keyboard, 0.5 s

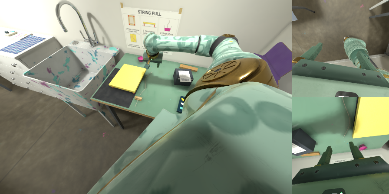R 50 419 559, 9 90 42, -98 1 19, 56. L -450 337 -181, 0 100 0, 66 0 75, 110. Base. Head -49 55. Camera 563, 0 82 57, 100 0 0

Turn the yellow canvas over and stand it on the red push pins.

R> a28 f8 w44 k2 e3
